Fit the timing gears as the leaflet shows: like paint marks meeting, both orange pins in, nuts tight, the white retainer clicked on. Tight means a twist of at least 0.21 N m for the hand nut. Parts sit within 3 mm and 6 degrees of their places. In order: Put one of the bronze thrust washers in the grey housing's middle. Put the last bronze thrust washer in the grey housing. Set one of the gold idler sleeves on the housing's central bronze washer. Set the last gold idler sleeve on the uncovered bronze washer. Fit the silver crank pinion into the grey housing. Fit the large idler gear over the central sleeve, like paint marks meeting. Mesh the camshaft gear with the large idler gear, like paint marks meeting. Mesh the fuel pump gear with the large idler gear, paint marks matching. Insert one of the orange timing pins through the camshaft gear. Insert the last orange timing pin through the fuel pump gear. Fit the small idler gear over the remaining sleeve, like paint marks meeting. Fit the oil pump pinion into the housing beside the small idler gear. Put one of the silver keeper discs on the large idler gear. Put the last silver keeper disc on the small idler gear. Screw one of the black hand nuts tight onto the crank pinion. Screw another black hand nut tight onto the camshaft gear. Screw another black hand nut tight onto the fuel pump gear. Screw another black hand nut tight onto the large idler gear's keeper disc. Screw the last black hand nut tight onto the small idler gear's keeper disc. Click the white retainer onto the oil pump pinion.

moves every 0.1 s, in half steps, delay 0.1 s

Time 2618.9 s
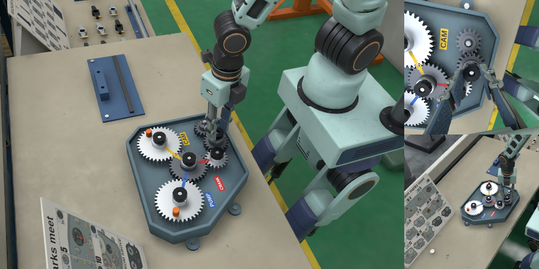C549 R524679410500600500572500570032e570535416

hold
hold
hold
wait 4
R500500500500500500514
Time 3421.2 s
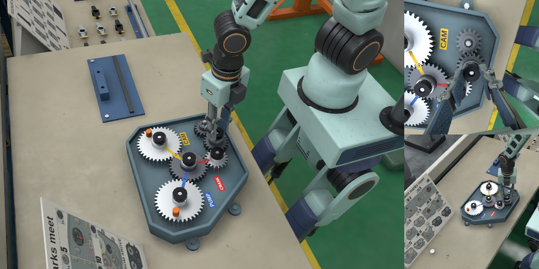C549 R524679410500600500572500570031e570535416

hold
hold
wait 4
R500500500500500500478
hold
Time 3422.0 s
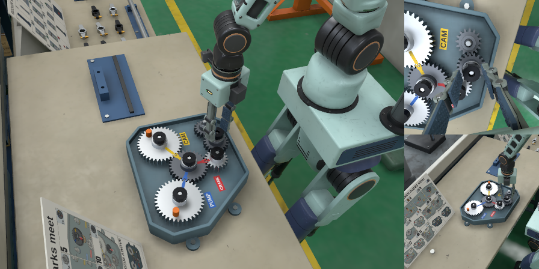C549 R524679410500600500572500570040e570535416

hold
hold
hold
hold
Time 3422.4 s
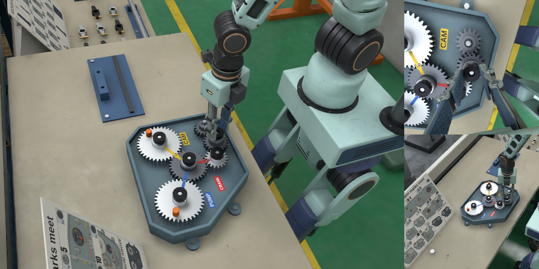C549 R524679410500600500572500570032e570535416

hold
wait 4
R500500500500500500515
R500500500500500500509
hold
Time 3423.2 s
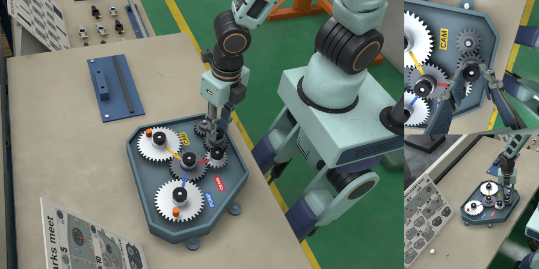C549 R524679410500600500572500570034e570535416

hold
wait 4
R500500500500500500478
hold
hold
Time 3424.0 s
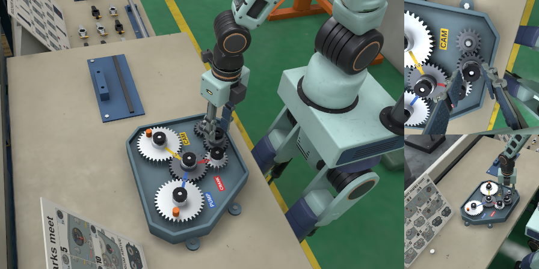C549 R524679410500600500572500570039e570535416

hold
hold
hold
hold
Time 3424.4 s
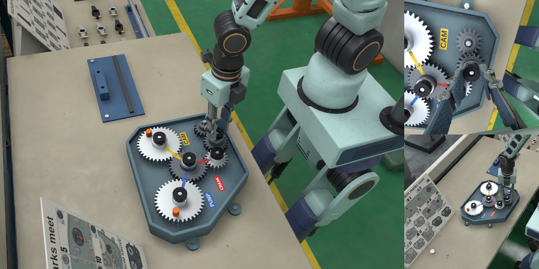C549 R524679410500600500572500570031e570535416

hold
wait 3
R500500500500500500514
R500500500500500500509
hold
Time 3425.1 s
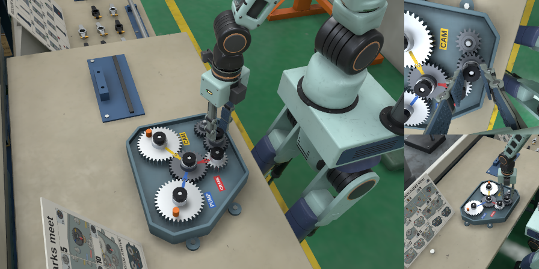C549 R524679410500600500572500570038e570535416

hold
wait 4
R500500500500500500478
hold
hold
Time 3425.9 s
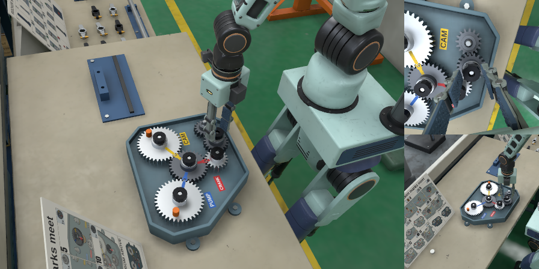C549 R524679410500600500572500570036e570535416

hold
hold
hold
hold
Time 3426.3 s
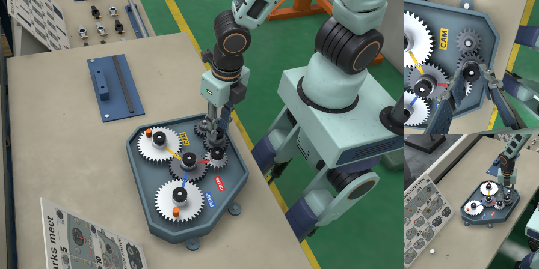C549 R524679410500600500572500570031e570535416

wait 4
R500500500500500500514
R500500500500500500509
hold
hold
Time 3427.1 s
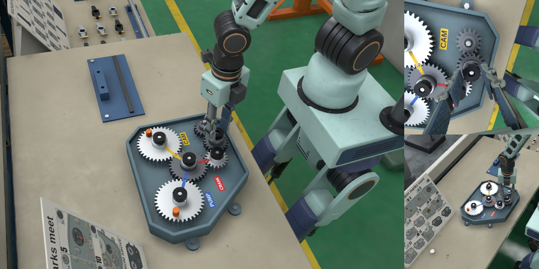C549 R524679410500600500572500570041e570535416

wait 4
R500500500500500500478
hold
hold
hold
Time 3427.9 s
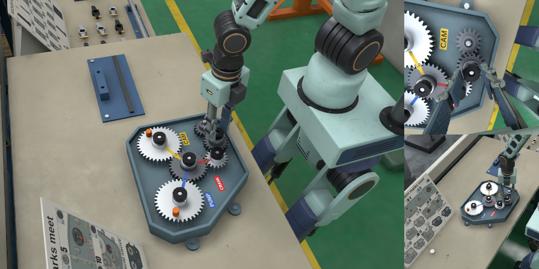C549 R524679410500600500572500570033e570535416

hold
hold
hold
hold
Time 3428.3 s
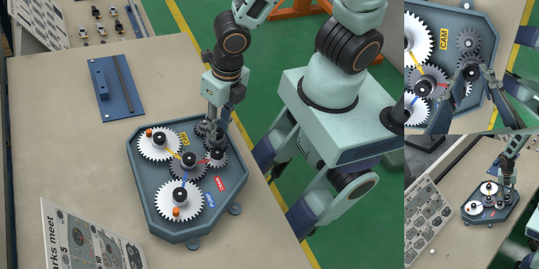C549 R524679410500600500572500570031e570535416

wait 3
R500500500500500500514
R500500500500500500509
hold
hold
